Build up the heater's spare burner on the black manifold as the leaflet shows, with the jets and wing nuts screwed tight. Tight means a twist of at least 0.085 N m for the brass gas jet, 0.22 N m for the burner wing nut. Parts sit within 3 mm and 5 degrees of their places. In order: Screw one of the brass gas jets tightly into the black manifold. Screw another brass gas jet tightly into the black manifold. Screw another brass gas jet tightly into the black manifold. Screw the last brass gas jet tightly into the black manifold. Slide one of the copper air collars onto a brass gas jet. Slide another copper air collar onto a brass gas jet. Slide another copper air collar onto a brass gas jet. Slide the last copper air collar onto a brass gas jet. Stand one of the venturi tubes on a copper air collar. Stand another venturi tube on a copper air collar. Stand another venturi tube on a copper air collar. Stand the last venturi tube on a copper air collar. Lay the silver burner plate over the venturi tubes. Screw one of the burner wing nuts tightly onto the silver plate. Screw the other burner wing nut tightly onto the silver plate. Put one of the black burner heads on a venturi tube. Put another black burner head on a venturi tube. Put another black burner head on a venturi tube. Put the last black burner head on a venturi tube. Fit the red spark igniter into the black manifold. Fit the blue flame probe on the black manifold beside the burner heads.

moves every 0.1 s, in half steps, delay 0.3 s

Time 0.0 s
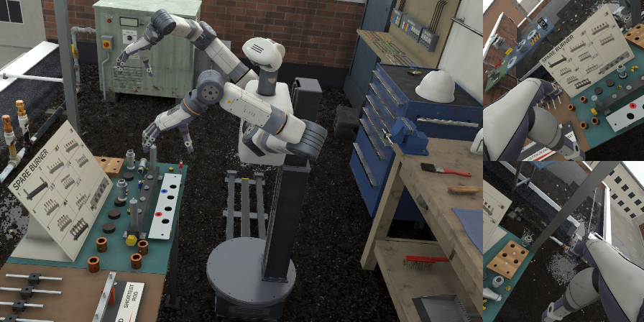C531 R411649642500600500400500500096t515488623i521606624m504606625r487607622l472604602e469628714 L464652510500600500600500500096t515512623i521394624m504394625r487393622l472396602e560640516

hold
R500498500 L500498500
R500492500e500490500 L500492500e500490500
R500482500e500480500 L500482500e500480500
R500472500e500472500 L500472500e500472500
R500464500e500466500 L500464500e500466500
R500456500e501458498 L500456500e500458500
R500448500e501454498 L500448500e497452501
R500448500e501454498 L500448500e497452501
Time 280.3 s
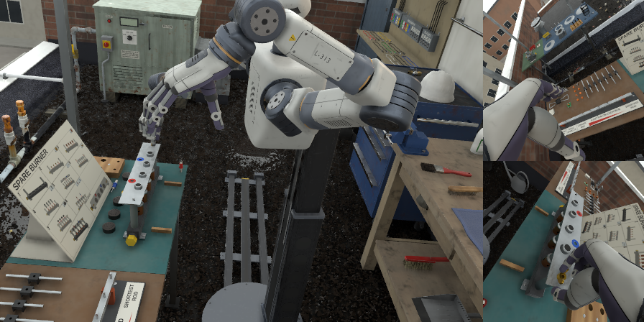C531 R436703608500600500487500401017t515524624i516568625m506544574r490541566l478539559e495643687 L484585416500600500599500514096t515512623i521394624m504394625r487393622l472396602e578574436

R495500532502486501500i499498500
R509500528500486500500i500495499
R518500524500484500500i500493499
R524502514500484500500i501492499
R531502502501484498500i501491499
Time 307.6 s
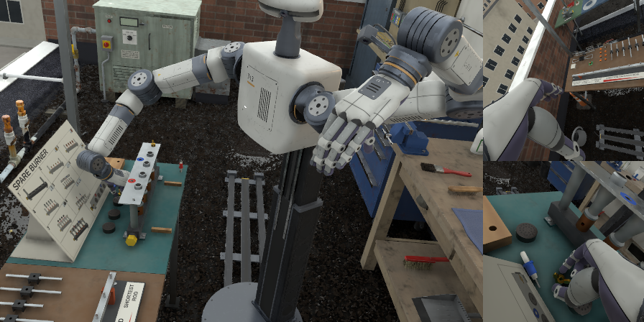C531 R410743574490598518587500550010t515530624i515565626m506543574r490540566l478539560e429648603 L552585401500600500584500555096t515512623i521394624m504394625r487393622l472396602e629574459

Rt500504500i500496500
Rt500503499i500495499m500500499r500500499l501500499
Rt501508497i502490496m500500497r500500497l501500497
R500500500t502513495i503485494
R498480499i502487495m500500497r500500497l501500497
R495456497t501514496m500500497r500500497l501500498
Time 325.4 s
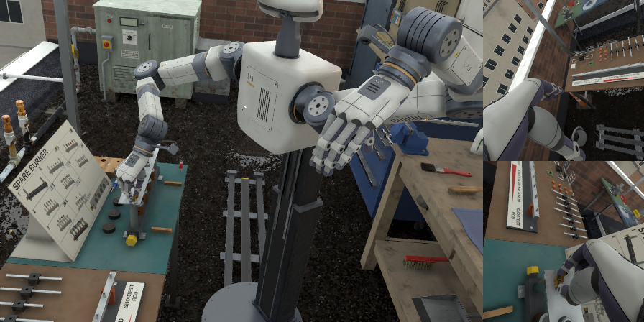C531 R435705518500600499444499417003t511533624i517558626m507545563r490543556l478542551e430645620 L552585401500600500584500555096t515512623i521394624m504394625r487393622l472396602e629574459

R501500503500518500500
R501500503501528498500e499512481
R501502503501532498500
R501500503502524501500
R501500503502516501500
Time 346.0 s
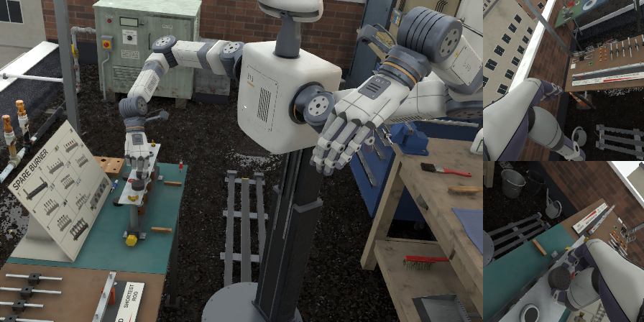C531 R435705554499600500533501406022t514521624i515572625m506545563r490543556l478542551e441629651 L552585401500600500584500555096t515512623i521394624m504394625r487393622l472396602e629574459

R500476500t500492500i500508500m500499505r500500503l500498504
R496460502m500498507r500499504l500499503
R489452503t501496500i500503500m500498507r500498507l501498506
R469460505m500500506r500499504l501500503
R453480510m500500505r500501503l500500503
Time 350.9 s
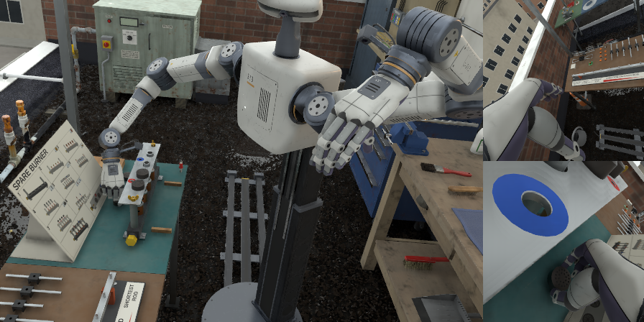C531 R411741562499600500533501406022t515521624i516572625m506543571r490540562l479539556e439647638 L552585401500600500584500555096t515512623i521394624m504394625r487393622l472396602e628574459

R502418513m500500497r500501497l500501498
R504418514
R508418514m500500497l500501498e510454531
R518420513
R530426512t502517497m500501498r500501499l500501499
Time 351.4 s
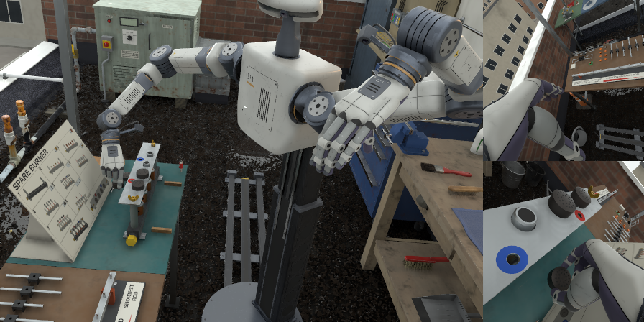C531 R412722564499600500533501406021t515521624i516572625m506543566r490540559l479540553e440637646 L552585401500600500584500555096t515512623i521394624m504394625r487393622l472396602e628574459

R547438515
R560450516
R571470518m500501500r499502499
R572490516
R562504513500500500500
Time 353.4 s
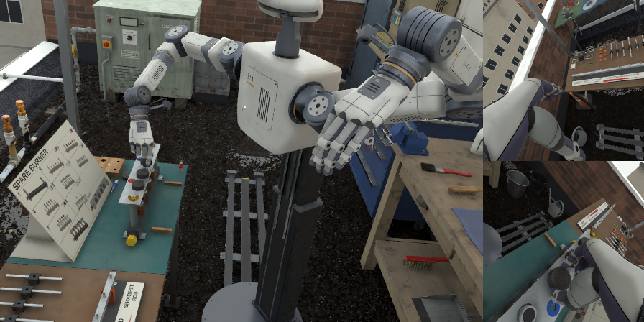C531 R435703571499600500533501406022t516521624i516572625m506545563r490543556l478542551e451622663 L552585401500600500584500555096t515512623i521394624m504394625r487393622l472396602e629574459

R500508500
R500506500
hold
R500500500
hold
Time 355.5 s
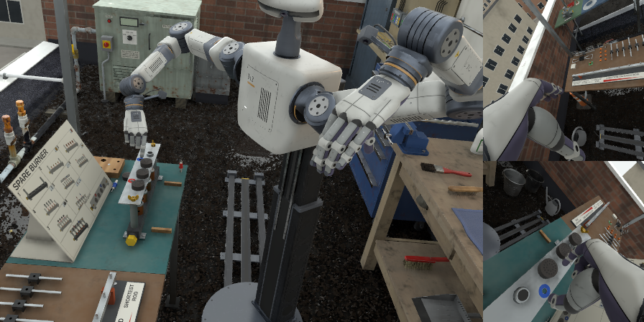C531 R427695577499600500529501404035t515512624i515582625m506543571r490541561l478539555e454618665 L552585401500600500584500555096t515512623i521394624m504394625r487393622l472396602e629574459

R464592555500508500500m500500501r500500502l500500501
R474598554500506500500
R479598553500506500500l500501501
R483596550500506500500
R489578540502506501500l500501501
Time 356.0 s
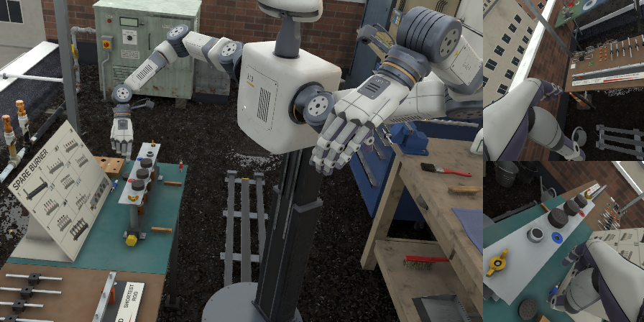C531 R413715593500600500522500402036t515512624i515582625m506544574r490541565l479538558e453621664 L552585401500600500584500555096t515512623i521394624m504394625r487393622l472396602e629574459

R492558530r500499500
R496530516
hold
hold
hold
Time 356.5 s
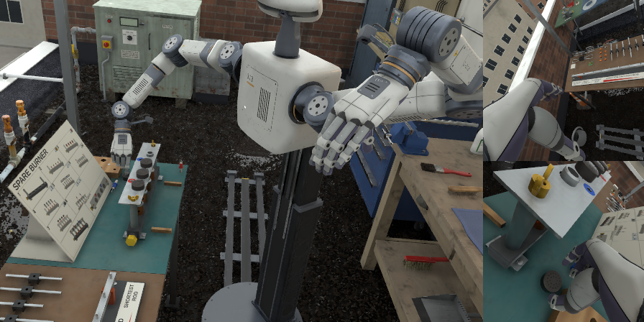C531 R410735603500600501518501402036t515512624i515582625m506544574r490540566l478539560e450630660 L552585401500600500584500555096t515512623i521394624m504394625r487393622l472396602e629574459

R499510497t500501500i500499500
R500520496t500506500i500494500m500500499l501500499e493508492
R501526494t500501500i500499500m500499500l501500500e493512489
R499524497t500507499i500493499m500500499r500500499l501500499e494514490
R500522500t500499500i500501500m500500501r500501500l500500501e496512491
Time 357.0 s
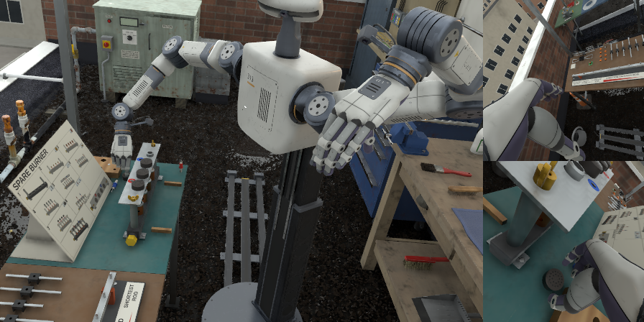C531 R410737603500600501518501402035t515512624i515581625m506544574r490540566l478539560e450631659 L552585401500600500584500555096t515512623i521394624m504394625r487393622l472396602e629574459

R500516500
R500510500r500500501
hold
hold
hold
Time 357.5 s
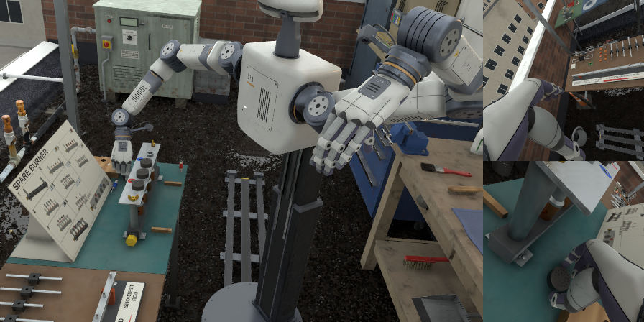C531 R410742603500600501518501402031t515515624i515579625m506544574r490541566l479539560e448635656 L552585401500600500584500555096t515512623i521394624m504394625r487393622l472396602e629574459

Rt500511500i500489500
Rt500505500i500496500m500500499r500500499l500500499
Rt500504500i500497500
Rt500503499i500496499
Rt500510498i501489498m500500498r500500498l501500499
Rt501516497i502483497m500500497r500500497l501500497
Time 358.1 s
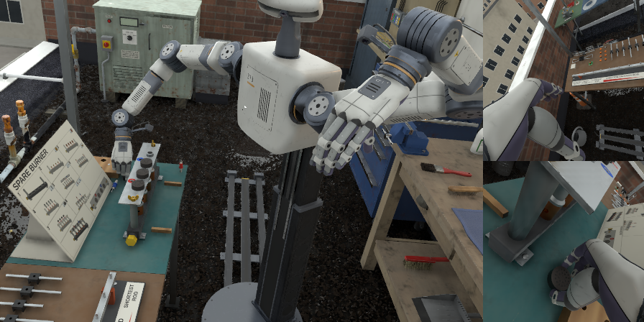C531 R410742603500600501518501402025t515519625i515575626m506544574r490540566l478539560e448635656 L552585401500600500584500555096t515512623i521394624m504394625r487393622l472396602e629574459

R500490500t501517496i502482496m500500497r500500497
R501470498t501517496m500500497r500500497l501500497
R501448498t501518496m500500497r500500497
R501428494m500500497l500500498
R503418490m500500497r500500497l500500498
R506414485498498499500
R509416484498496499500m500500497r500501497l500501498
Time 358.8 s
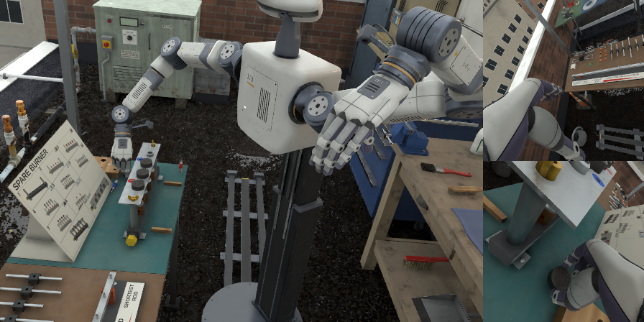C531 R410737602500600501518501402022t515521624i515572625m506544569r490540561l479539555e449631659 L552585401500600500584500555096t515512623i521394624m504394625r487393622l472396602e629574459

R510418483500496500500
R516420479500494500500
R525422477501492498500m500501498r500501499l500501499
R538432474501492498500
R554446471500490500500
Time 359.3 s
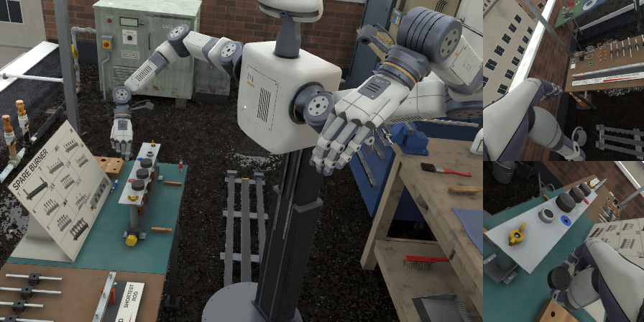C531 R412715599500600500520500402022t515521624i515572625m506544565r490541557l479540552e454621665 L552585401500600500584500555096t515512623i521394624m504394625r487393622l472396602e629574459

R565464471498488499500r499502499l500501499
R573482473500488500500
R569498480500490500500
R555506485500492500500
R535506490498494499500
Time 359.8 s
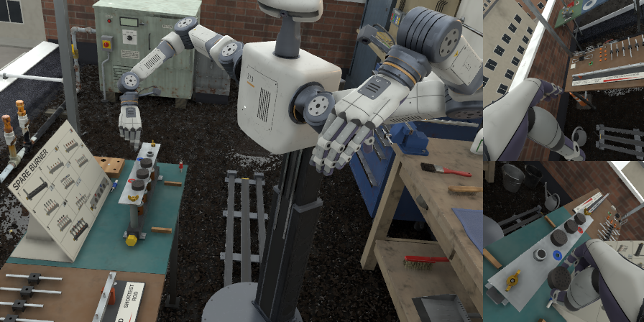C531 R423699592500600501528501404022t515521624i515572625m506545563r490542556l478542551e459614669 L552585401500600500584500555096t515512623i521394624m504394625r487393622l472396602e629574459

hold
hold
hold
hold
hold
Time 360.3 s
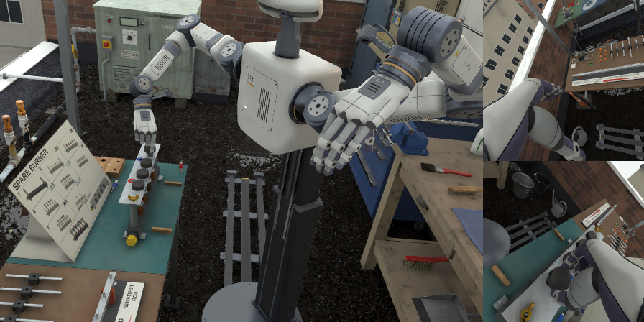C531 R435700588499600500534501406022t515521624i515572625m506545563r490543556l478542551e461612670 L552585401500600500584500555096t515512623i521394624m504394625r487393622l472396602e628574459

R500502500
R500508500
R500510500502500501500
R500510500
R500508500
R500508500
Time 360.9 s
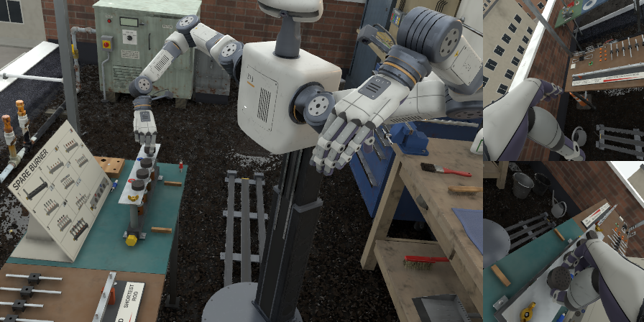C531 R435701588500600500534500406022t515521624i515572625m506545563r490543556l478542551e461612670 L552585401500600500584500555096t515512623i521394624m504394625r487393622l472396602e629574459

R501508498
R501510498
R500510500
R499508502
R500504500
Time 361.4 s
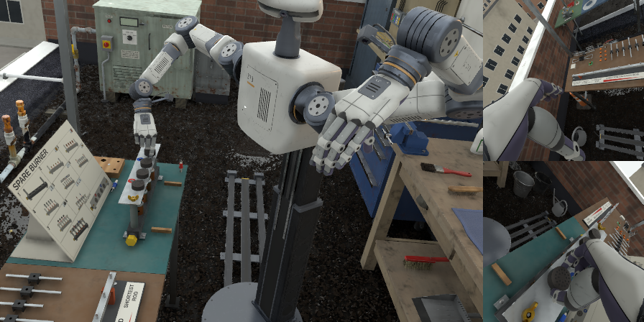C531 R435703588499600501534501406022t515521624i515572625m506545563r490543556l478542551e460614670 L552585401500600500584500555096t515512623i521394624m504394625r487393622l472396602e629574459

hold
hold
Rt501509499i501491499
R500500500t501500500i500500501
R500496500t500498500i500502500
R500492500t500496500i500504500
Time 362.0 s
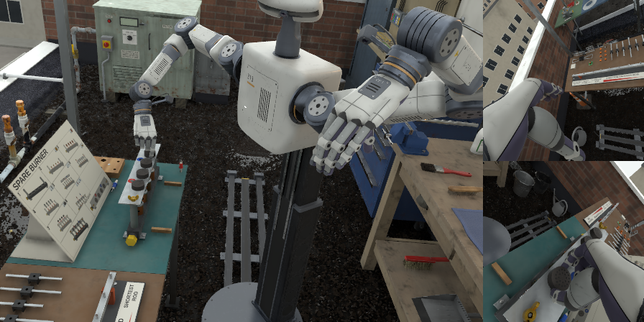C531 R435705588499600501534501406023t515521624i515572625m506545563r490543556l478542551e459614669 L552585401500600500584500555096t515512623i521394624m504394625r487393622l472396602e629574459

R500474500t499494500i500507499m500499503r500499502l500499501
R500458500m500499506r501497503l501497503
R500468500m500500506r500498506l501498506
R500488500t500499500i500501500m500500506r500499504l501498505
Rm500500505l500500502
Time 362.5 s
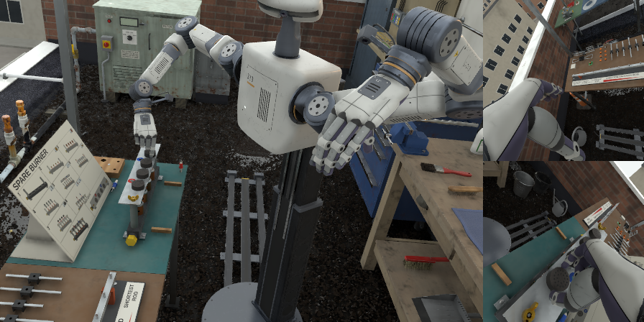C531 R435702588499600501534501406029t515516624i515577626m506544563r490543556l478542551e460613670 L552585401500600500584500555096t515512623i521394624m504394625r487393622l472396602e629574459

Rm500500504r500500502l500500502
hold
Rr500500502l501499502
R512496507498494499500t500512500i500488500m500500501r500500503l501500502
R529490517498486499500
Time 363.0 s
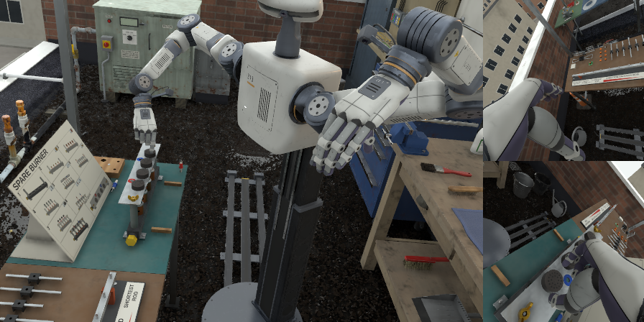C531 R435698588499600501534501406034t515513624i515580625m506544573r490540562l478539557e462612671 L552585401500600500584500555096t515512623i521394624m504394625r487393622l472396602e629574459

R549494531498478499500t500507500i500493500e526484515
R564506546498470499500t501504499i501496499m500500499
R567524559497464498500t500503500i500498500m499500500
R561544567498462496500t500504499i500495499
R549558572498462496500t501510498i501490498m500500497r500500497l500500498
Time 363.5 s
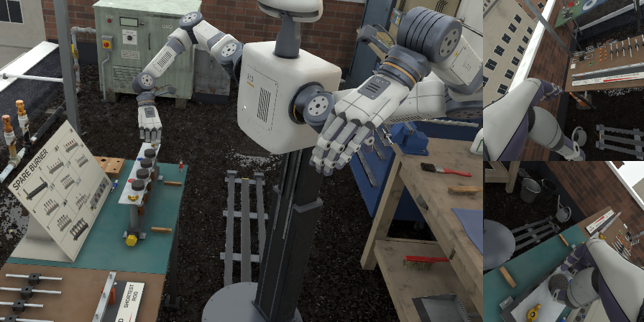C531 R440697592500600500542500409019t515523625i515570625m507544574r490540566l479539559e465609672 L552585401500600500584500555096t515512623i521394624m504394625r487393622l472396602e629574459

R539566573497460498500t500502500i500499500m500500501r500500501l500499500
R531570571498460496500t500506499i500495499m500500499r500500499l500500499
R527574566498462496500t499495501i499505501m500500502r500500502l500500501
R520570558498468496500i499504501
R516556544499474497500
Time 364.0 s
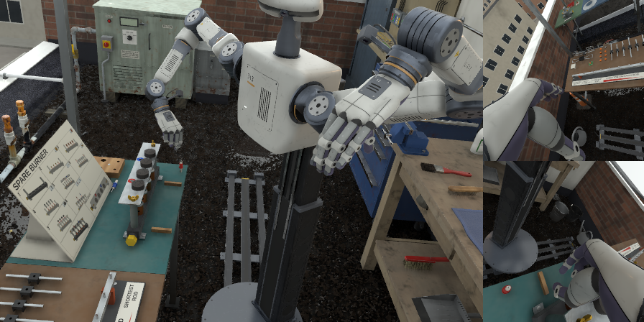C531 R455709609502600497570497429007t516531623i516563624m506544572r490540564l479539558e468607674 L552585401500600500584500555096t515512623i521394624m504394625r487393622l472396602e629574459

R511538529501482498500
hold
hold
hold
R500512500
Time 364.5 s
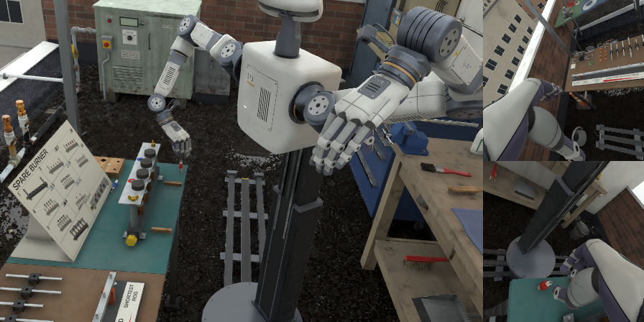C531 R460724622506600496586493450014t515526624i515568625m506544574r490540566l478539559e462613671 L552585401500600500584500555096t515512623i521394624m504394625r487393622l472396602e629574459

R500524500t501505499i501495499r500500499
R500530500t500502500i500498500r500500499
R498532499t501505499i501495499m500500499
R498532499t501510498i501490498m500500497r500500497l501500498
R500528500t500501500i500498500m500500501r500500501l501500500
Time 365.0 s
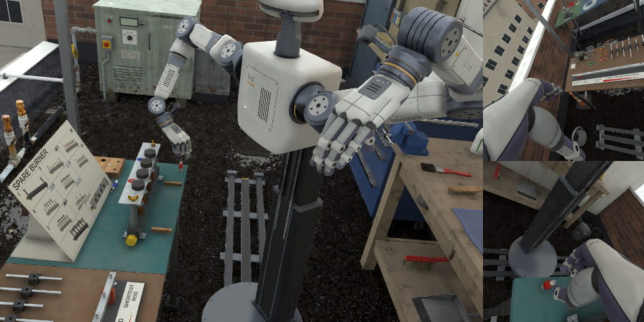C531 R461727623506600497586494450013t515527624i515567625m506544574r490540566l478539559e461614670 L552585401500600500584500555096t515512623i521394624m504394625r487393622l472396602e629574459

R500522500t500505499i500495499m500500499r500500499l500500499
R500518500t499493502i499507502m500500502r500500502l500500501
Ri499506501l500500501
R500504500
hold
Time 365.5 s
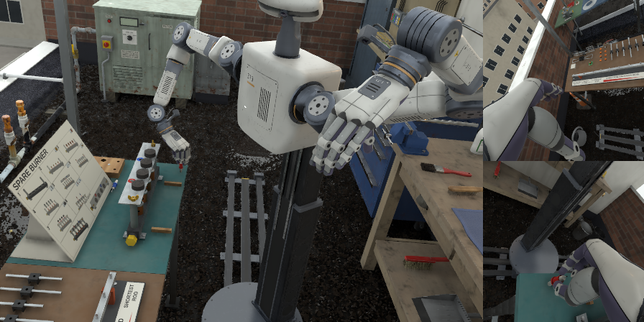C531 R460735622506600497586493450003t516533623i516560624m506543573r490540565l479539559e458619668 L552585401500600500584500555096t515512623i521394624m504394625r487393622l472396602e629574459

hold
hold
hold
hold
hold
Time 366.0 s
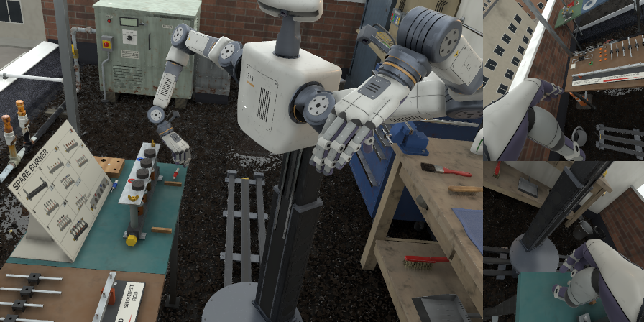C531 R460736622506600497586494450012t515528625i515566625m506543574r490540566l479539560e457620667 L552585401500600500584500555096t515512623i521394624m504394625r487393622l472396602e629574459

R500476500
R496448502500502500500
R485424514502510501500
R473412526501520503500
R465410537502528504500
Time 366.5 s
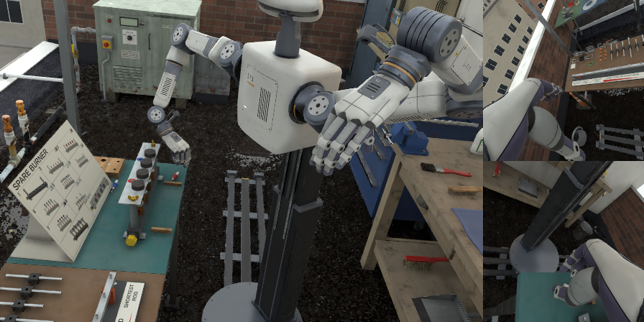C531 R460734622506600497586493450012t515528625i515566625m506543574r490540566l479539560e458619668 L552585401500600500584500555096t515512623i521394624m504394625r487393622l472396602e629574459

R458414545502532504500e566444526
R452418551503534502500
R450422552502534501500
R449424553503534502500
R452430551502532504500
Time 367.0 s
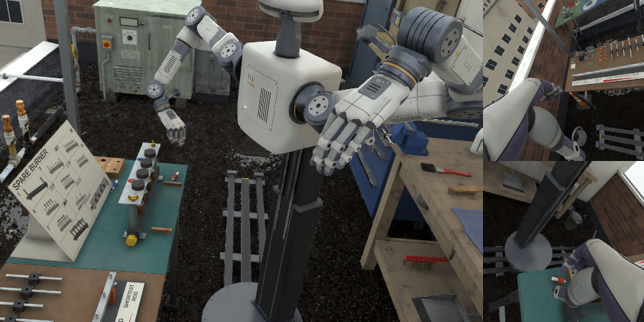C531 R453713630502600498576497435012t515528625i515566625m506543574r490540566l479539560e471603675 L552585401500600500584500555096t515512623i521394624m504394625r487393622l472396602e628574459

R460442542503526502500
R469456530502520501500
R484478516500512500500
hold
hold
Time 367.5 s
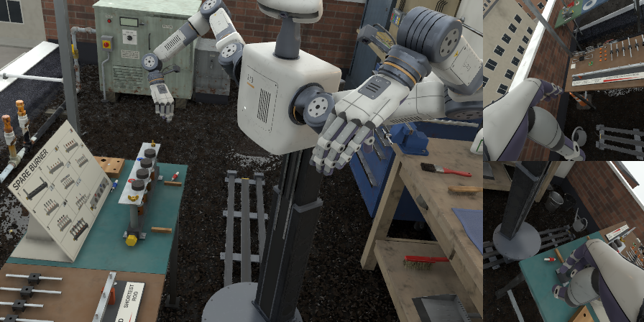C531 R441694643500600500554500416012t515528625i515566625m506543574r490540566l479539560e484594678 L552585401500600500584500555096t515512623i521394624m504394625r487393622l472396602e628575459

hold
B500501500
B504506497
B511515491
B517527484
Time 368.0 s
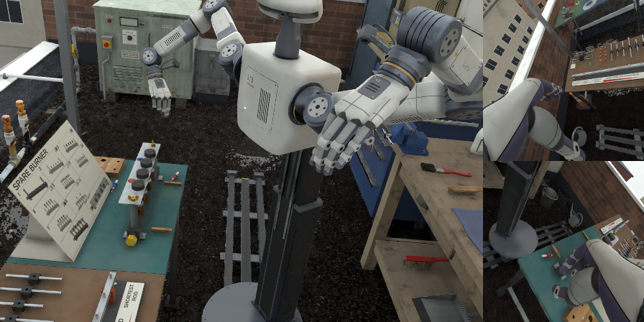C531 R439691645500600500550500413012t515528625i515566625m506543574r490540566l479539560e485594678 L552585401500600500584500555096t515512623i521394624m504394625r487393622l472396602e628575459

B523538479
B528546475
B530552472
B530554471
R499500502 B529554471
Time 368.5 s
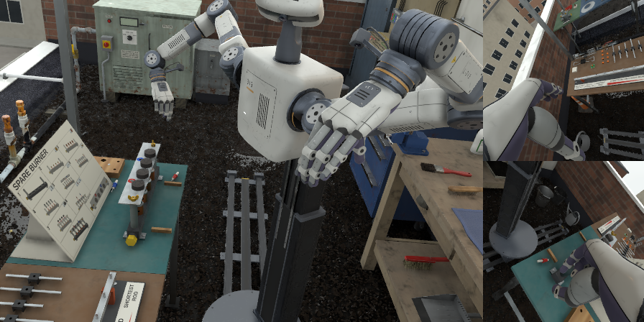C531 R443691636500600499545499411012t515528625i515566625m506543574r490540566l479539560e490594668 L543585387500600499587500550096t515512623i521394624m504394625r487393622l472396602e624575444

B525551472
B521545476
B517536481
B511526486
R500504507500500500500 B505514492
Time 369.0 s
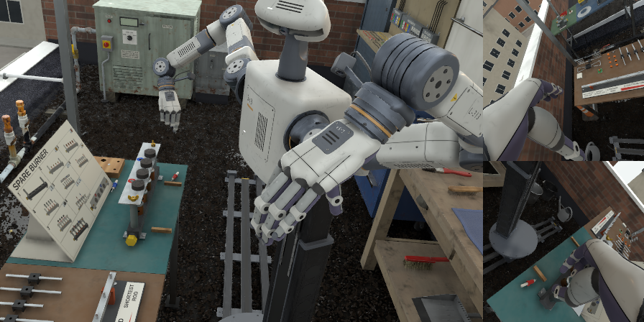C531 R454691614500600500536500407012t515528625i515566625m506543574r490540566l479539560e504594641 L527585355500600500591500540096t515512623i521394624m504394625r487393622l472396602e613575404

hold
hold
hold
hold
hold
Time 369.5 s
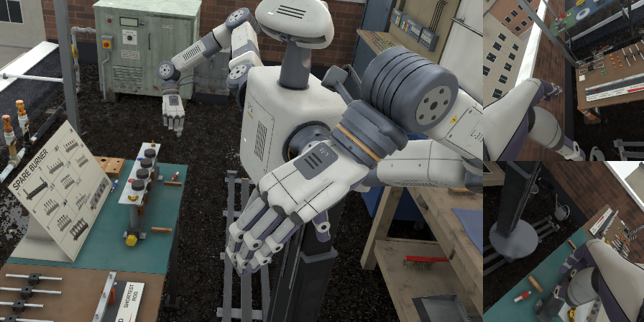C531 R458691606500600501532501405012t515528625i515566625m506543574r490540566l479539560e509593630 L521586345500600500593500537096t515512623i521394624m504394625r487393622l472396602e607575388

R500496493
hold
hold
hold
hold
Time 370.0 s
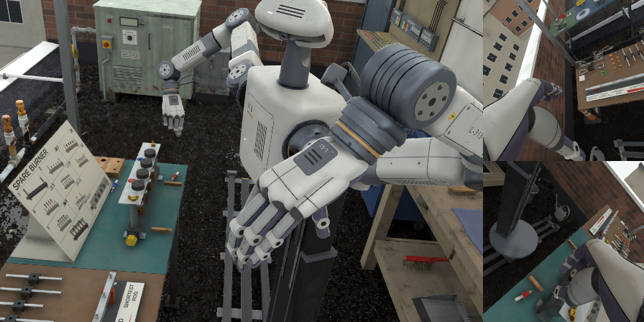C531 R457690607500600500532500405012t515528625i515566625m506543574r490540566l479539560e509593631 L521586346500600500593500537096t515512623i521394624m504394625r487393622l472396602e608575389

R505500499507506500500t500498500i500502500
R512502495516512500500
R519504495522518501500
R522506494528522500500
R523508497529524498500
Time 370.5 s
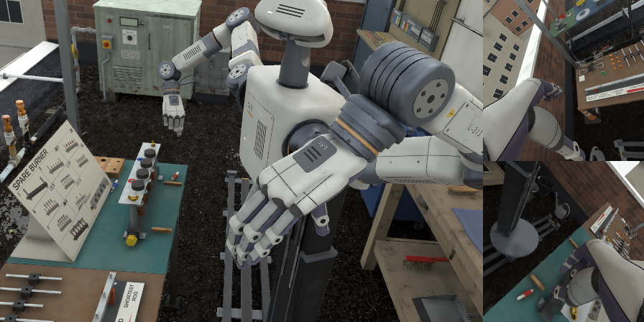C531 R458691607500600504530503405013t515527625i515567625m506543574r490540566l479539560e510593630 L521585346500600500593500537096t515512623i521394624m504394625r487393622l472396602e608575388

R521508496530524496500
R519510495530524496500
R516510496529526494500
R516512496529526494500
R516512496527526493500
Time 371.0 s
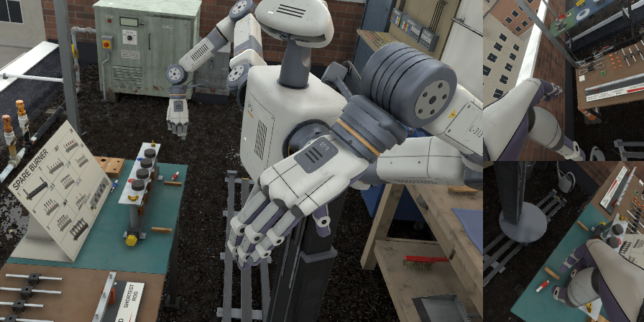C531 R464693607505596528511528404014t515526625i515568625m506543574r490540566l479539560e512584628 L521585346500600500593500537096t515512623i521394624m504394625r487393622l472396602e608575388

R515514497527528493500
R513514498526528492500
R513516498524530491500
R513518498524530491500
R510520499522532490500
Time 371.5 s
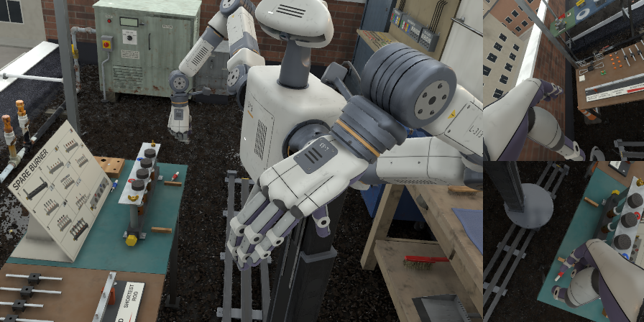C531 R469696607520585549491551415014t515526625i515568625m506543574r490540566l479539560e504578624 L521585346500600500593500537096t515512623i521394624m504394625r487393622l472396602e608575388

R509520501521534491500
R506522501520534493500
R506524501516534496500
R504526500514536499500
R502526501512538503500
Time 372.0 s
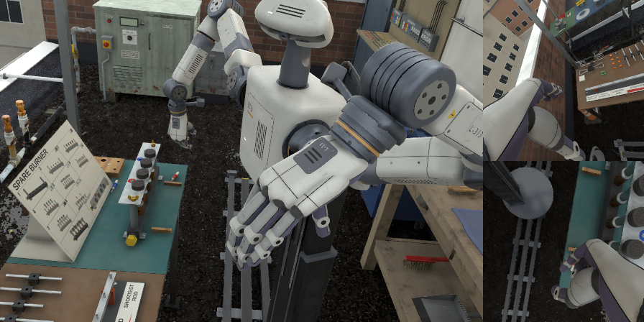C531 R472700607542572556474568432014t515526625i515568625m506543574r490540566l479539560e494581623 L521585346500600500593500537096t515512623i521394624m504394625r487393622l472396602e608575388

R499528502512538507500
R496530502509536512500
R494530503508532518500
R494530503509530524500
R493530500510528527500
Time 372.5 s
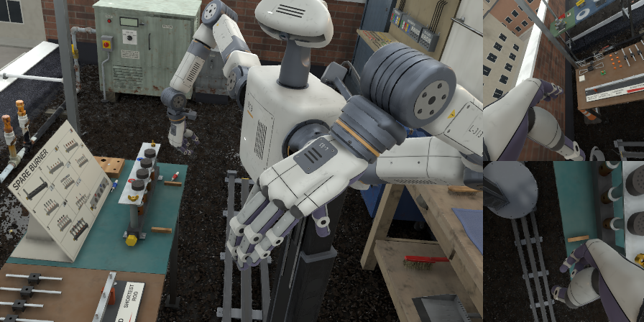C531 R473707607558566547454575452014t515526625i515568625m506543574r490540566l479539560e489587624 L521585346500600500593500537096t515512623i521394624m504394625r487393622l472396602e608575388

R491528499512526528500
R488526500511524529500
R488526500513522530500
R487528499517520531500
R485526498519518532500
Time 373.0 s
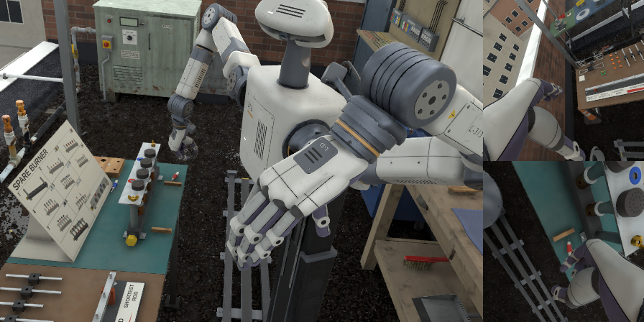C531 R471715607554575539429565474014t515526625i515568625m506543574r490540566l479539560e489590625 L521585346500600500593500537096t515512623i521394624m504394625r487393622l472396602e608575388

R482526499519516532500
R482526499520516530500
R482528499523514529500
R481526496524514530500
R481526496525512528500
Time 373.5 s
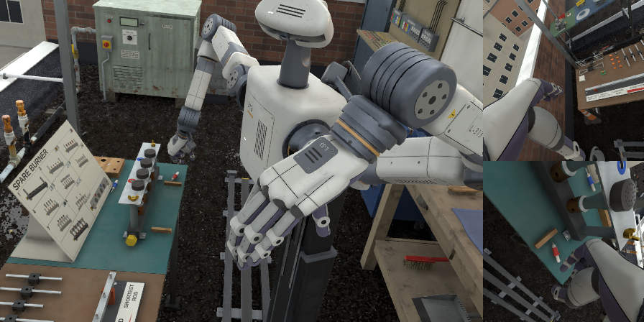C531 R467722607539582543411545496014t515526625i515568625m506543574r490540566l479539560e489599628 L521585346500600500593500537096t515512623i521394624m504394625r487393622l472396602e608575388

R481528496526512527500
R480528498529512526500
R479528497530512524500
R479530497530512520500
R479528497531512518500
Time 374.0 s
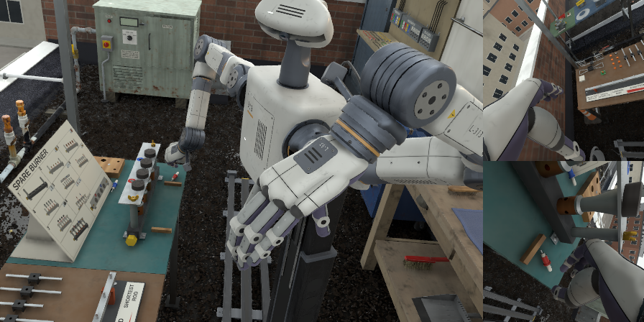C531 R461729607524579557403519515014t515526625i515568625m506543574r490540566l479539560e483617627 L521585346500600500593500537096t515512623i521394624m504394625r487393622l472396602e608575388

R481522496526508515500
R486516496519506511500
R493510500510504506500
hold
hold
